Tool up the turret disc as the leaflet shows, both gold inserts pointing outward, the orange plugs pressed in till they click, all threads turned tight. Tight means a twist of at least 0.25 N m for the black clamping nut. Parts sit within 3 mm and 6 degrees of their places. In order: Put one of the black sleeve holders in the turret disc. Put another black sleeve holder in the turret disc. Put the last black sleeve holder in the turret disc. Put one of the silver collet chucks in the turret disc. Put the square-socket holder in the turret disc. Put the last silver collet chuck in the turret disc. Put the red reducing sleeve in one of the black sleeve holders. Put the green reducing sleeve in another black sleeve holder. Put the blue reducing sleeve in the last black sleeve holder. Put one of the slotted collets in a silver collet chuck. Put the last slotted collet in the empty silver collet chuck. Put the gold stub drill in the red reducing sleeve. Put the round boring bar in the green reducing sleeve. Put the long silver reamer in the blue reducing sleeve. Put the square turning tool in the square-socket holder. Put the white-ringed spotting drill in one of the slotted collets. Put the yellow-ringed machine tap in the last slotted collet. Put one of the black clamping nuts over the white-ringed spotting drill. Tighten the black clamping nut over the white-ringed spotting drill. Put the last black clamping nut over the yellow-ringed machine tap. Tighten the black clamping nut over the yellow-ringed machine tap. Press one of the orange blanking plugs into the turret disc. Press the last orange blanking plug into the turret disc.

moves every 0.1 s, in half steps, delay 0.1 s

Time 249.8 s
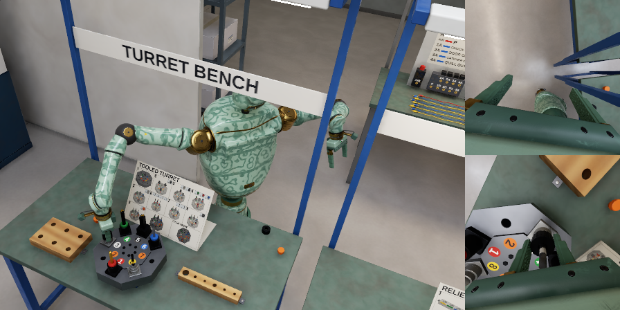C539 R391848527501600500472500596042e409750583 L650799616525594477432500427110e658771693

R503494499498612499500
R503494499497614501500
R502492496497612501500
R502492496498604499500
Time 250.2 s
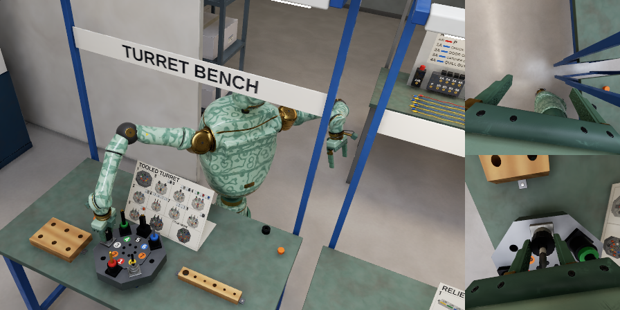C539 R391848527501600500551500586042e411746579 L650799616525594477432500427110e658771693

R502492496500568500500
R502494496499526502500
hold
hold
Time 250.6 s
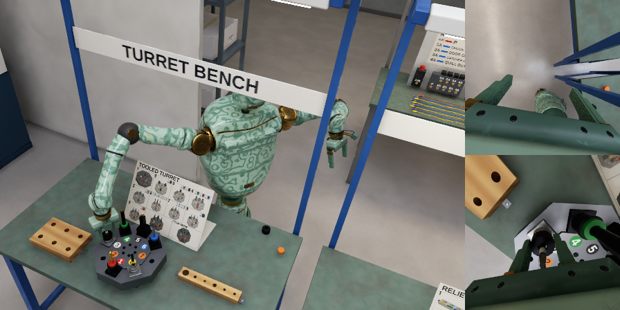C539 R391848527501600501581499559042e413745577 L650799616525594477432500427110e658771693

R502498501500500500500
hold
hold
hold
R500498500500500500500
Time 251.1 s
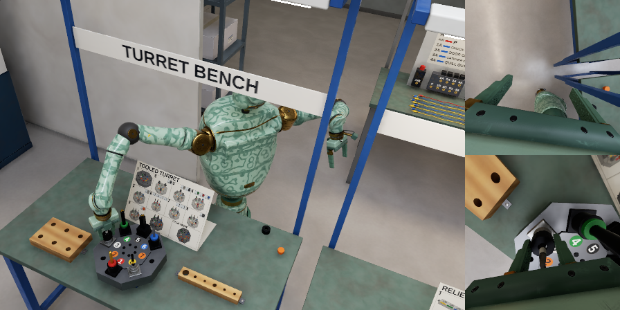C539 R391848527501600500581499558042e413744577 L650799616525594477432500427110e658771693

hold
hold
hold
R500500500500500500500
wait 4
R501496498500450500510
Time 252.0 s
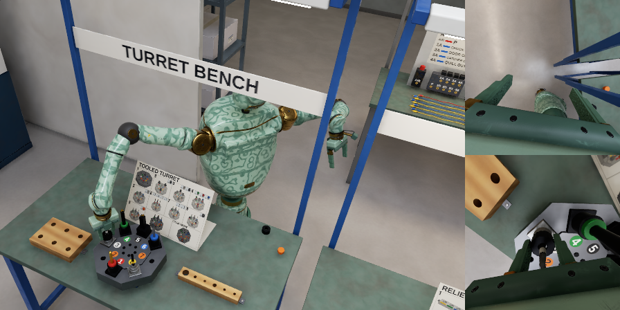C539 R391848527501600500581499558042e413745577 L650799616525594477432500427110e658771693

R502494496500404500500
R501494498500382500500
R500498500500384500500
R499500502500384500500
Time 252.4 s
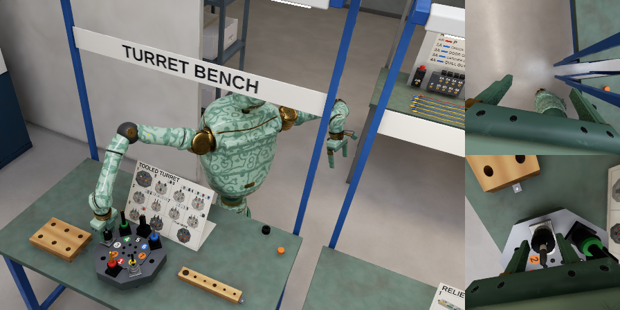C539 R391847526501600500529500596052e410748581 L650799616525594477432500427110e658771693

R501500503502382501500
R502500501502382501500
R500500500503384499500
R500500500501384498500
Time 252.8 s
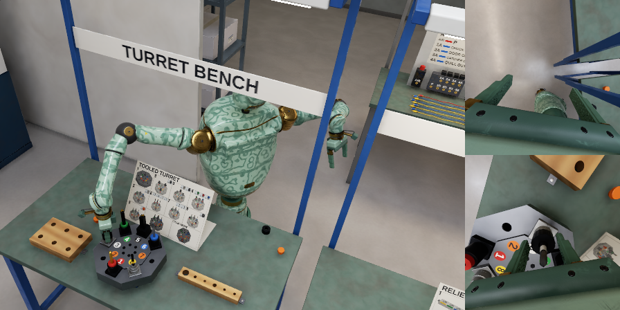C539 R391847526501600500447501585052e407752585 L650799616525594477432500427110e658771693

R499502502500384500500e488526519
R499500502500384500500
R499500502502382501500
R499500502502382501500
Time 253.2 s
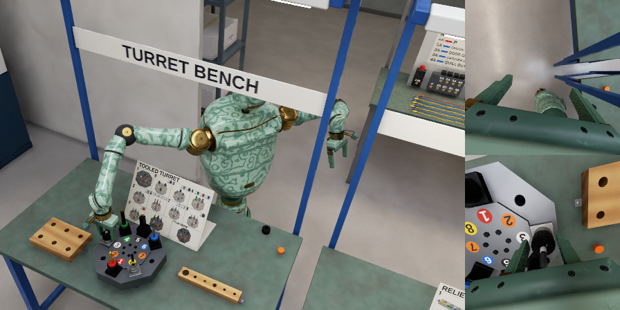C539 R391847526501600499401501517052e405757589 L650799616525594477432500427110e658771693

R502500501500384500500
R500500500500384500500e493526514
R500500500500382500500
R500500500500384500500
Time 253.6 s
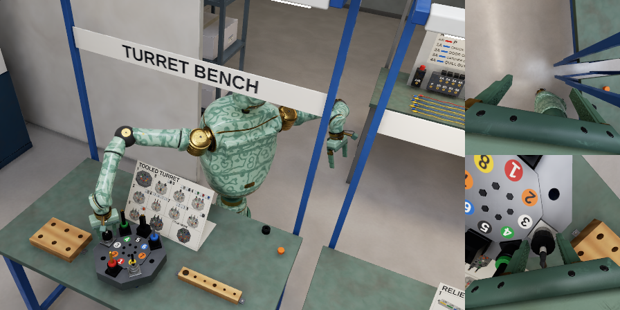C539 R391847526501600499422500437052e404761591 L650799616525594477432500427110e658771693

R499500502502384501500
R499500502502384501500e495528513
R500500500500390500500
R500500500500430500500
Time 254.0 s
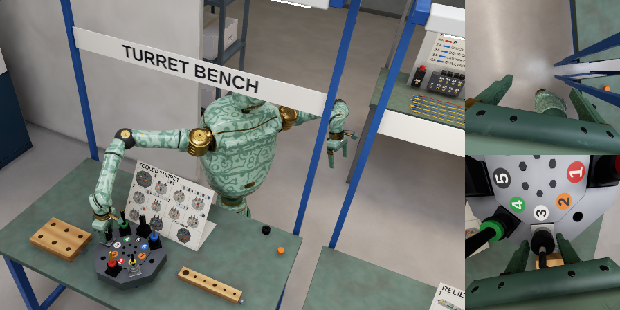C539 R391847526501600500495500400052e403766594 L650799616525594477432500427110e658771693

hold
hold
hold
R500500500500548500460
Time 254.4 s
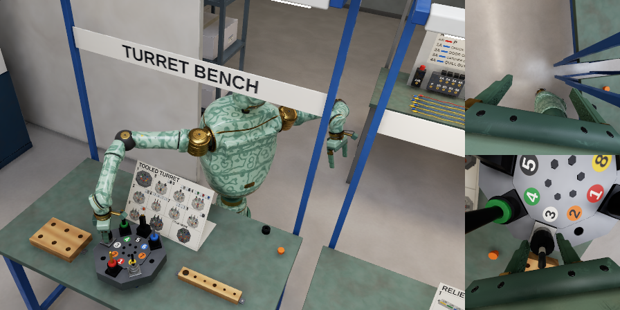C539 R391847526501600500516500401052e403767594 L650799616525594477432500427110e658771693

R500500500500594500460
R500498500500616500460
R500498500498618499500e504480493
R500498500498616499500
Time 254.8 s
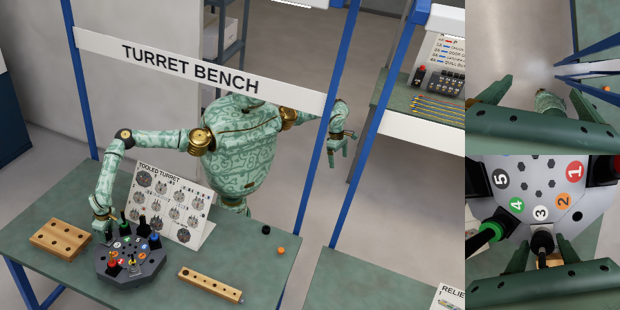C539 R391847526501600500454500411047e404762592 L650799616525594477432500427110e658771693

R500498500500618500490
R500498500500618500490
R500498500499618502490e506480489
R500498500499616502500
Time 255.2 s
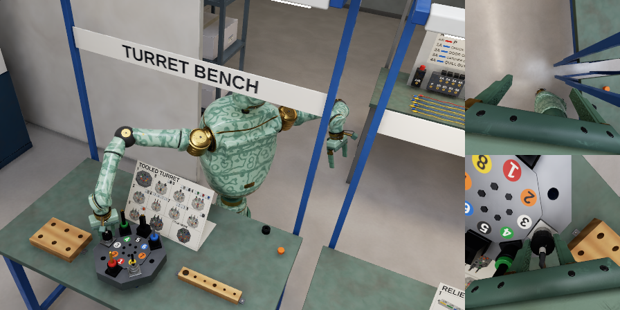C539 R391847527501600500403501476041e405758589 L650799616525594477432500427110e658771693

R501498498499616502500
R503498499499618502500
R503498499499618502500
R502498501498616499500e508480488
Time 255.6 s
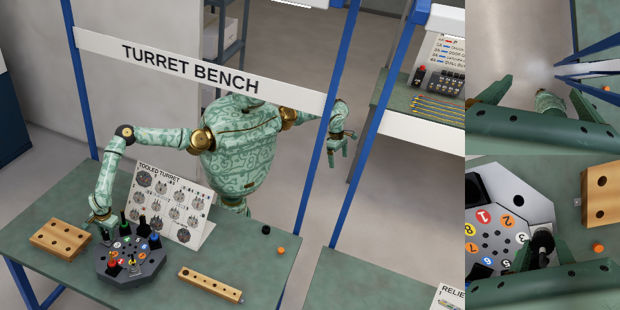C539 R391848527501600500418500557042e407753586 L650799616525594477432500427110e658771693

R503496499498618499500
R503496499500618500500
R503496499499610502500
R503496499498568499500
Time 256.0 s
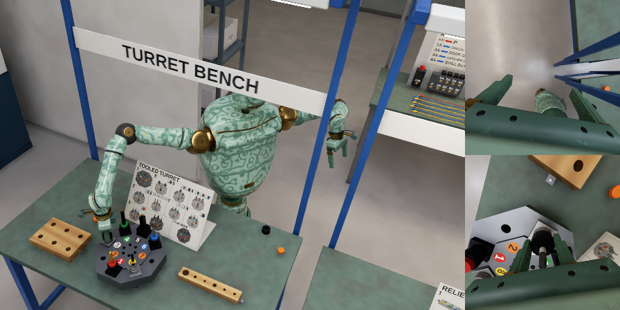C539 R391848527501600500488500599041e409749582 L650799616525594477432500427110e658771693

R503496499498526499500
hold
R503496499500500500500
hold
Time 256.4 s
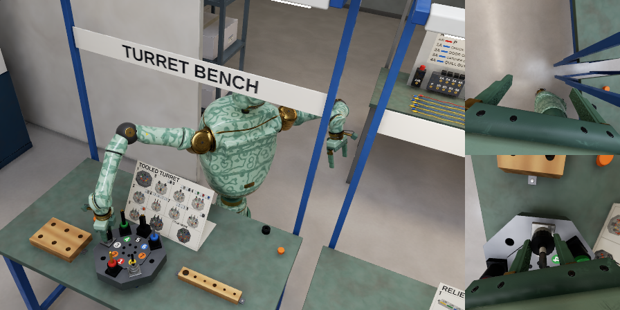C539 R391848527501600500509500600041e410748581 L650799616525594477432500427110e658771693

hold
R504496497498522499500
R504496497498544499500e501498498
R504496497498554499500
R504496497498554499500
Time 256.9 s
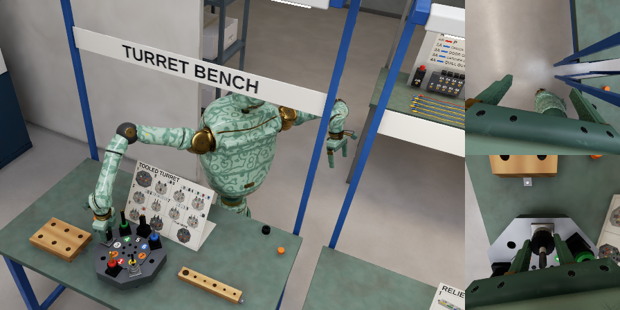C539 R391848527501600500529500596041e410747580 L650799616525594477432500427110e658771693

R502496496498554499500
R502496496498550499500
R502496496498532499500
hold
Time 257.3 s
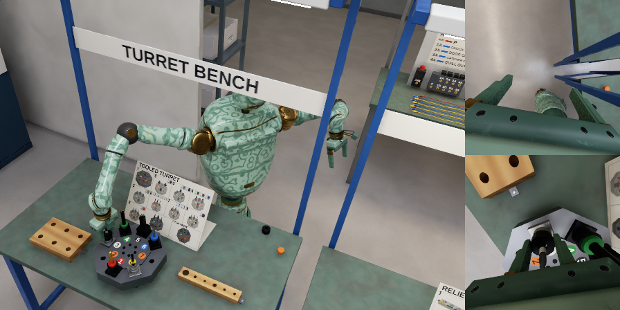C539 R391848527501600500562499579041e411746578 L650799616525594477432500427110e658771693

R502496496499502502500
hold
hold
R502496496498522499500
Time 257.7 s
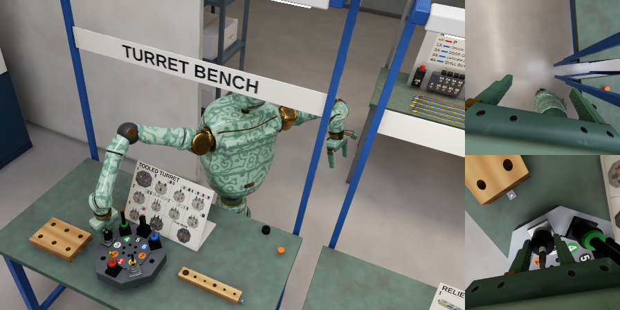C539 R391848527500600501564499577041e412746578 L650799616525594477432500427110e658771693

R502496496498544499500
R501494498498554499500
R502494496497556501500
R502494496497556501500
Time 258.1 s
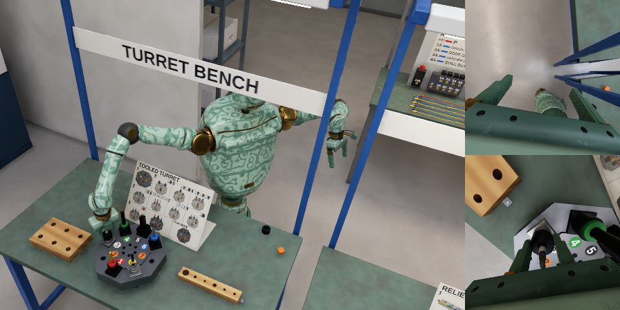C539 R391848527501600500583499555041e413744576 L650799616525594477432500427110e658771693

R502494496499554502500
R501494498500536500500
hold
R501496503
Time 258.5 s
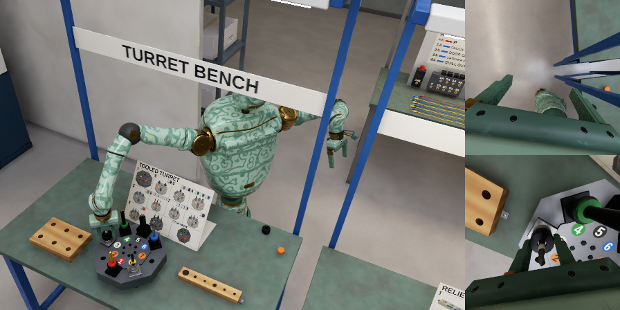C539 R391848526501600500596499528042e414743574 L650799616525594477432500427110e658771693

hold
R501496503499504502500
R501496503500516500500
R501496503500526500500
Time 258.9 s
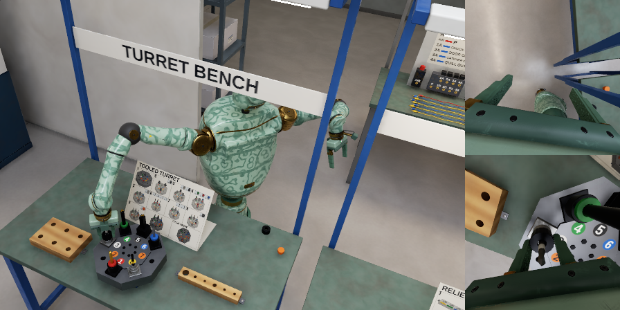C539 R391848526501600500597499524042e414743574 L650799616525594477432500427110e658771693

R501496503500522500500
hold
hold
R501498503500456500510
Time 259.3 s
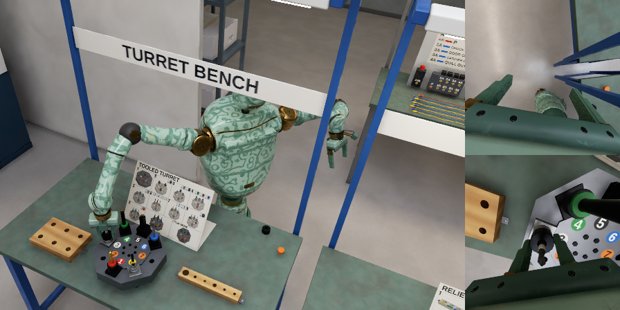C539 R391848526501600500599499515042e415742574 L650799616525594477432500427110e658771693

R501498503500410500500
R501498503502390501500
R499500502502388501500
R500500500502388501500
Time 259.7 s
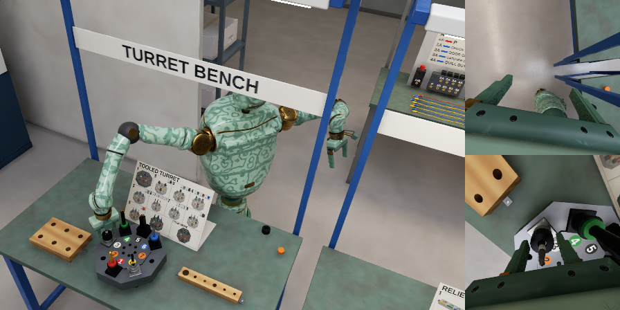C539 R391847526501600500565500576052e412745578 L650799616525594477432500427110e658771693

R499500502500394500500
R499500502501432498500
hold
hold
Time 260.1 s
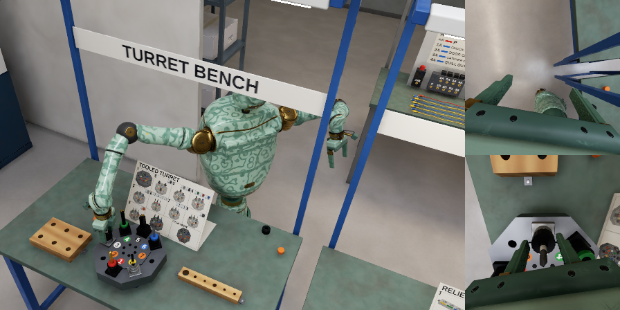C539 R391847526501600500519500598052e410748581 L650799616525594477432500427110e658771693

hold
hold
hold
R500500500500514500460
R500500500500526500460
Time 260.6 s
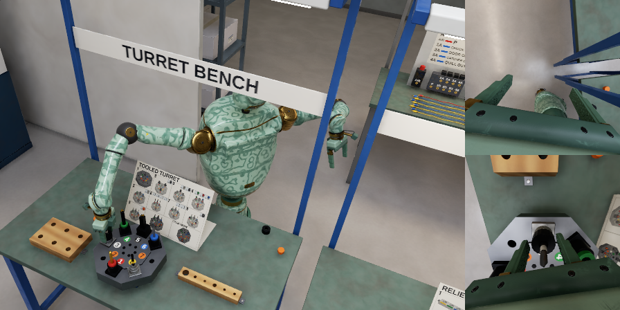C539 R391847526501600500520500598052e410748581 L650799616525594477432500427110e658771693

R502500501500522500460
R501498498499510502490
R501498498499502502490
R501498498500500500490
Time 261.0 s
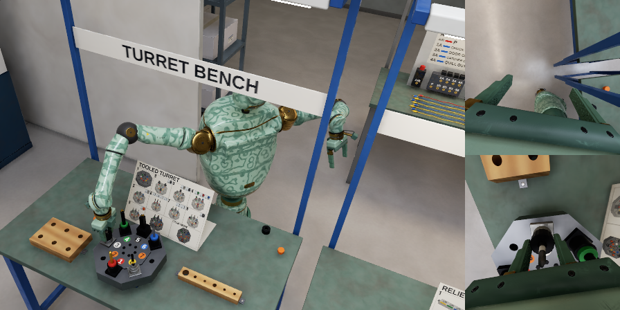C539 R391847527501600500531500595042e410747580 L650799616525594477432500427110e658771693

hold
hold
R501498498498516499500
R501498498498528499500
R499498497500522500500
